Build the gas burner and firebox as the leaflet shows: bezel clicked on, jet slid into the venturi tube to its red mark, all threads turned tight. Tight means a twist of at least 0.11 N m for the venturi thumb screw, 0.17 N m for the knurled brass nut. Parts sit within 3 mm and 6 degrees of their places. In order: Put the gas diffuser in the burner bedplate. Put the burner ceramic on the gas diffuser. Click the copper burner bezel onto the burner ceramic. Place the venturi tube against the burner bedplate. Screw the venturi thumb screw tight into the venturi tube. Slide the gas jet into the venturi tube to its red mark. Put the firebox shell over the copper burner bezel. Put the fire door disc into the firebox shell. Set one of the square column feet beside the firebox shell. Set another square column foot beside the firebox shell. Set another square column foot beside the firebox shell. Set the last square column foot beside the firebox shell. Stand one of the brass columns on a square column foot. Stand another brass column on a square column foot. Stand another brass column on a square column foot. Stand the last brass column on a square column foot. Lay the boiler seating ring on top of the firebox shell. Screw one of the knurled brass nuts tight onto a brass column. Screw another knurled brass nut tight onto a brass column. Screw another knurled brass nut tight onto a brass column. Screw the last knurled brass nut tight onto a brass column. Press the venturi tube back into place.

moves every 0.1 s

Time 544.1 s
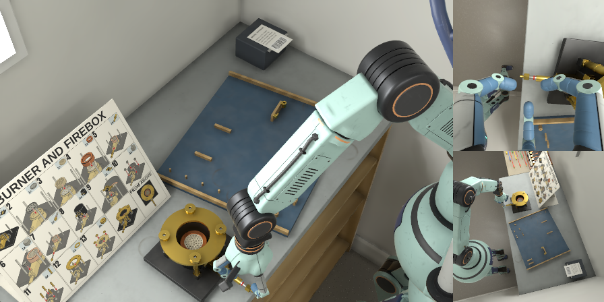C551 R511787394501600499446501584044t500470633i525515633m474515633e567663418

R502516498500455501500
R501523499500473500500
R500527499
R499524500500499500500
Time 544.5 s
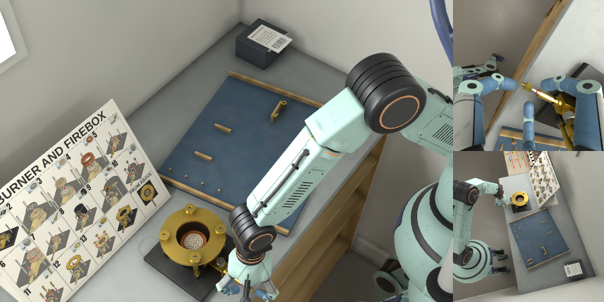C551 R512798393501600499421501562044t500470633i525515633m474515633e563668416

R499515500
R501506500
hold
R500500500
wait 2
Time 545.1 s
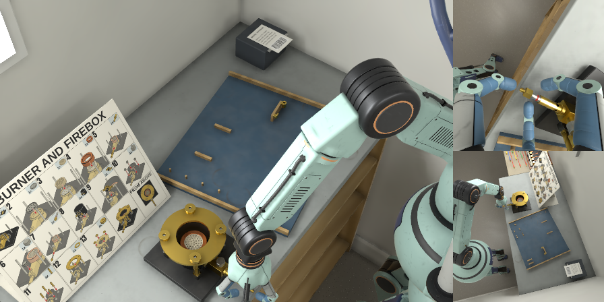C551 R511800393500600499421501562044t500470633i525515633m474515633e561670415

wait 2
R499500501
R497500503
R496500503
R496500503
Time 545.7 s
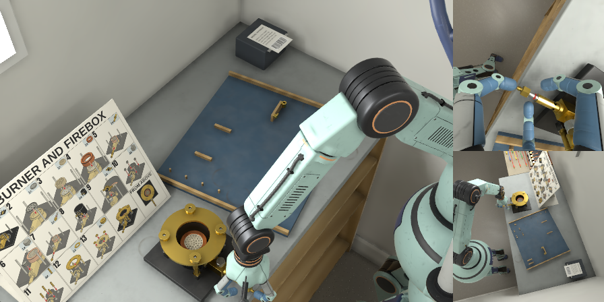C551 R511800394500600499421501562044t500470633i525515633m474515633e561671416

R498500502
R498499502
hold
hold
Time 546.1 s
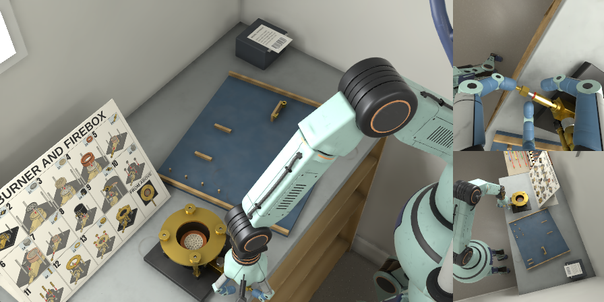C551 R510800395500600499421501562044t500470633i525515633m474515633e560671417

hold
hold
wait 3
R502500499
R503499498
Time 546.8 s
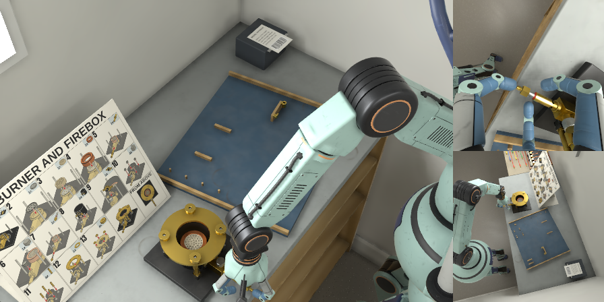C551 R510800395500600499421501562044t500470633i525515633m474515633e561671416

R503494497
R502488498
R503479498
R504471498
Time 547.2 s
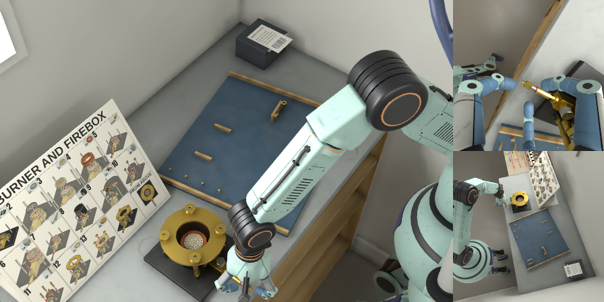C551 R511793394500600499421500562044t500470633i525515633m474515633e564667417

R504466497
R504465497
R503470497
R502476498
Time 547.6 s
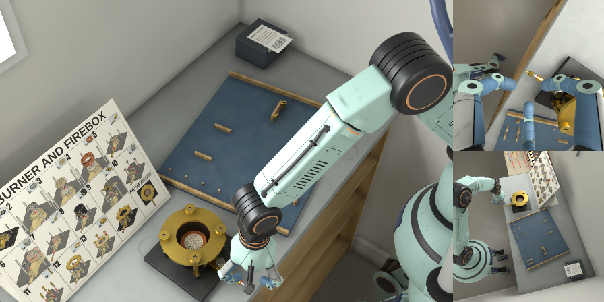C551 R513779393500600499421500562044t500470633i525515633m474515633e572659419

R501484499
R501490499
hold
hold
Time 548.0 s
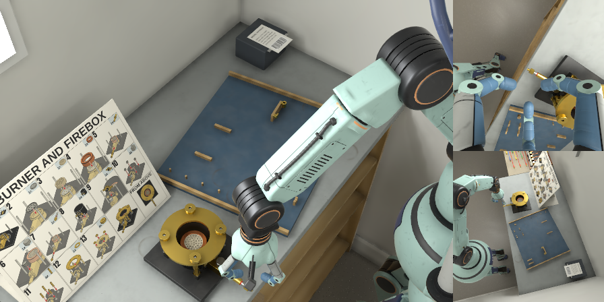C551 R513775392500600499421501562044t500470633i525515633m474515633e574657419

hold
R501494504
R502488510500499500500
R505487521500498500500
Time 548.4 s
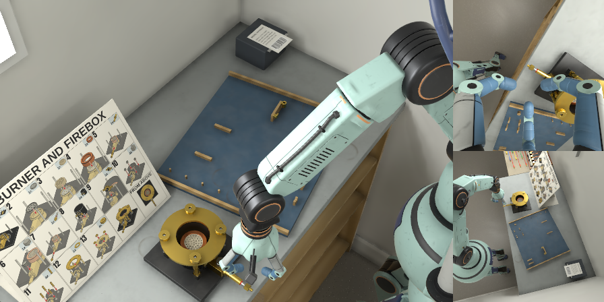C551 R514772395500600499421501561044t500470633i525515633m474515633e576656421

R508488533
R511490545501498500500
R513493553501497500500
R514496556500496500500
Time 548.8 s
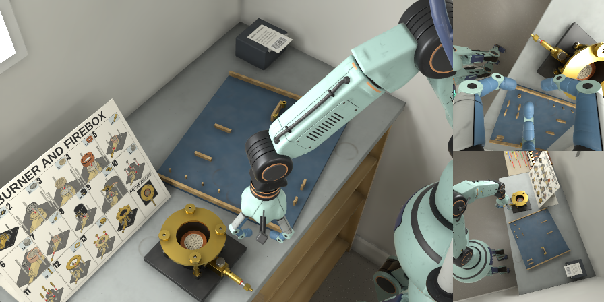C551 R519768416500600499418500558044t500470633i525515633m474515633e583650430

R514497557501496499500
R514499558501497499500
R514501557501497500500
R514504557501496500500
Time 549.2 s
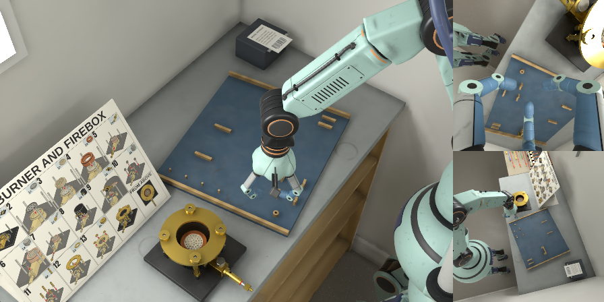C551 R525768441500600499415500553044t500470633i525515633m474515633e589647439

R514509557501496500500
R513516556502497500500
R512523552502497500500
R510530542501497500500
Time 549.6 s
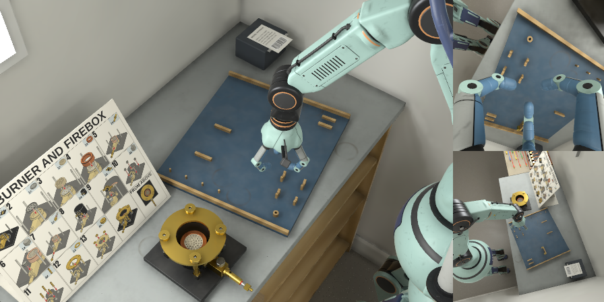C551 R531776464499600499413500549044t500470633i525515633m474515633e588649448

R507534531501498500500
R504533519
R502529510501499500500
R501522504
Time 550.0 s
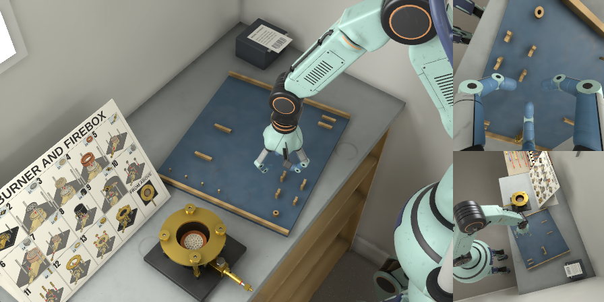C551 R533790472500600500412500547044t500470633i525515633m474515633e580655455

R500514501
R500507500
hold
hold
hold
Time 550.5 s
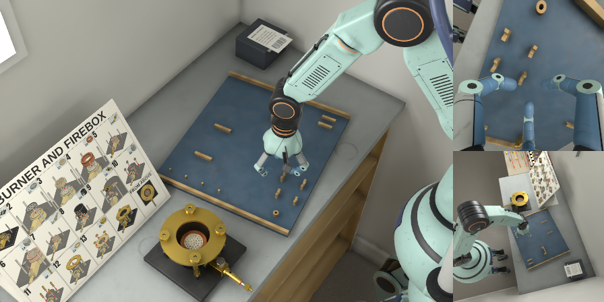C551 R533792472500600500412500547044t500470633i525515633m474515633e578657456

hold
R501506500
R502513501
R502518501
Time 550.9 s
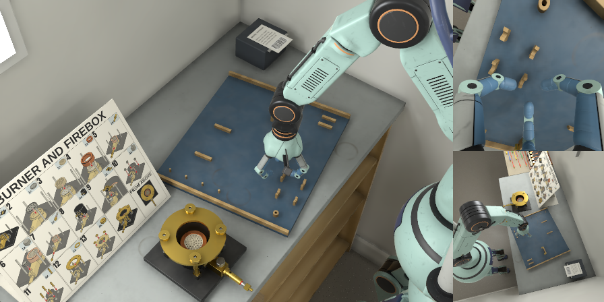C551 R533796472500600500412500547044t500470633i525515633m474515633e576658457

R501520500
R500516500
R500510500
hold
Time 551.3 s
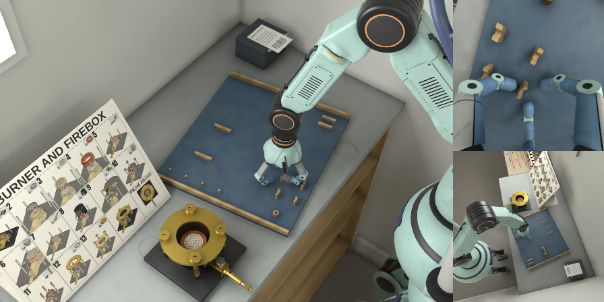C551 R534802472500600500412500547044t500470633i525515633m474515633e572663459

hold
R500500500
hold
R499500500
R496500502
R492500504
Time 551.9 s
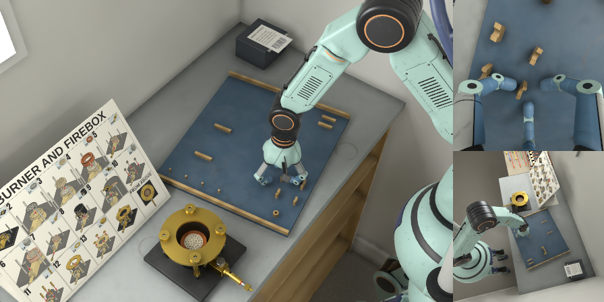C551 R533802473500600500412500547044t500470633i525515633m474515633e571663459

R487500506
R484500508
R480500509t500502499
R479500510t500503499
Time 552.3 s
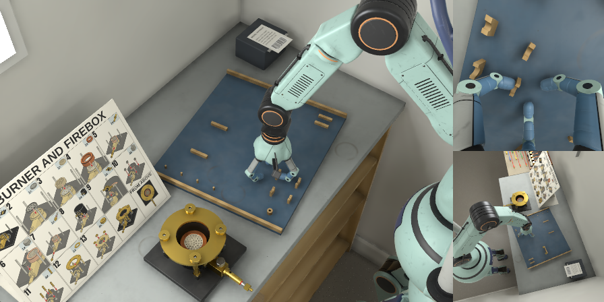C551 R526802475500600500412500547045t500468634i525515633m474515633e569666460

R479500510t500504498
R479500510500501500500
R479500510t500504498
R480500510
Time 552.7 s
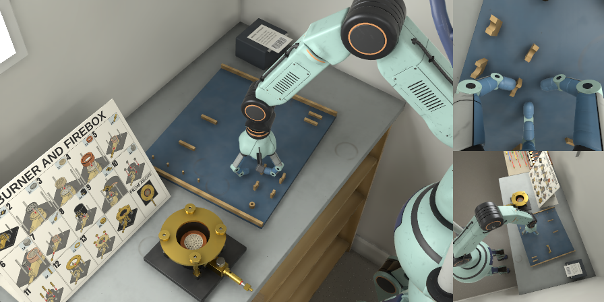C551 R517802480500600500412500548044t500469633i525515633m474515633e566670462

R480500509t500504498
R480500509
R480500510
R481500509
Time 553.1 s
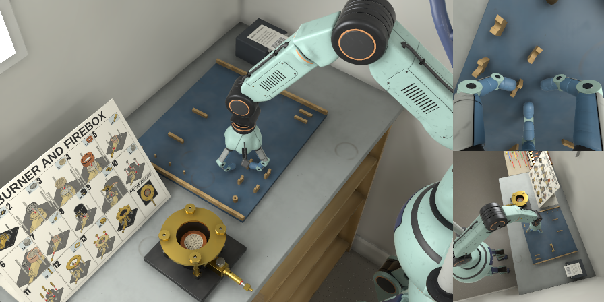C551 R510802483500600500412500548044t500470632i525515633m474515633e562675463

R483500508
R487500506t500503499
R491500504
R494500503
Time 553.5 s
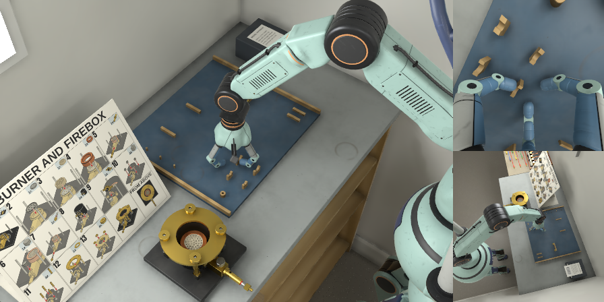C551 R503802486500600500412500547043t500471632i525515633m474515633e560678464

hold
R498500501
hold
hold
hold
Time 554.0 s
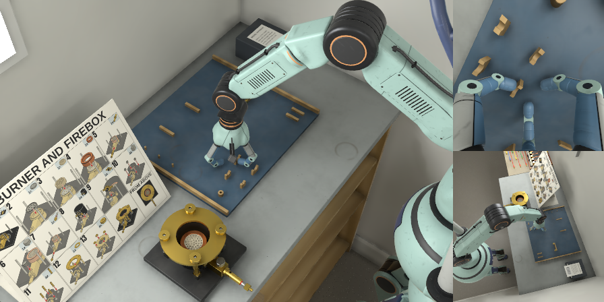C551 R502802487500600500412500547043t500471632i525515633m474515633e559679464

R503500499
R505499497
R504493497t500502500
R501485499t500495502i505503503m496502503
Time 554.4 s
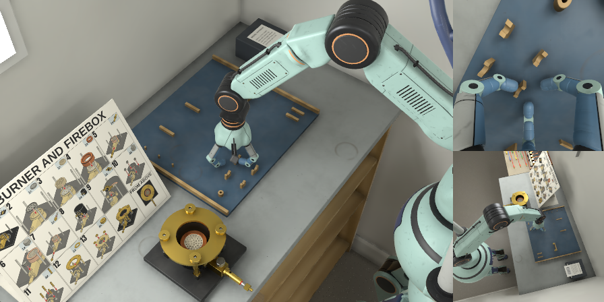C551 R503801486500600500412500548042t500473631i525515633m474515633e561677464

R501475499t500491509i509505511m491505511
R501466499t500486513i509505512m490505512
R503457498i507504508m493504508
R506453496
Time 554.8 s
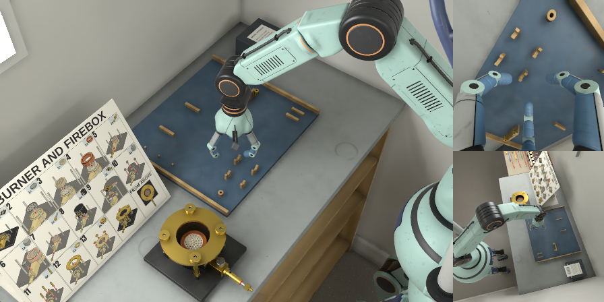C551 R504789486500600500412500547064t500461643i535520644m464520644e567668461

R514460490t500497501
R520472485t500499500i501500501
R522485483t500499500
R521497485
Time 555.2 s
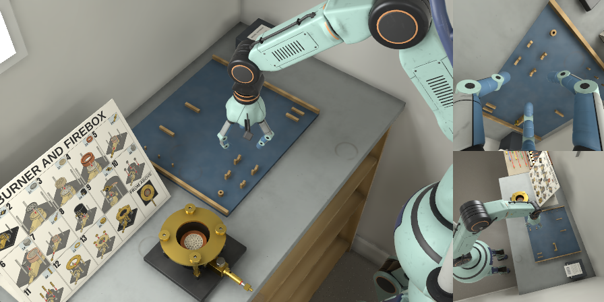C551 R512773480499600500412499547070t500457646i537522645m463521645e576658456

R515503490
R508504494
R503503497
hold
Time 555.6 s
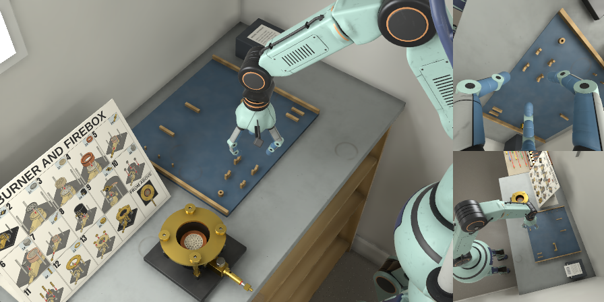C551 R516774477500600500412500547070t500457646i537521646m463521645e579656455

hold
hold
hold
hold
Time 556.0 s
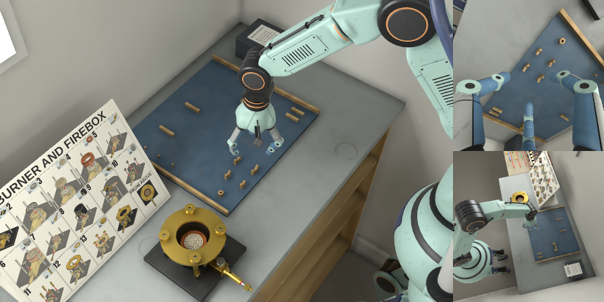C551 R516774476500600500412500547070t500457646i537521646m463521645e579656455

hold
hold
hold
hold
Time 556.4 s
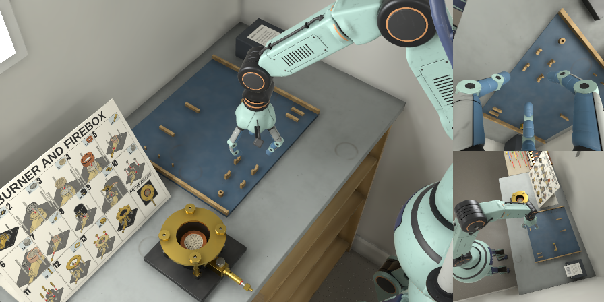C551 R516774476500600500412500547070t500457646i537521646m463521645e579656455

done
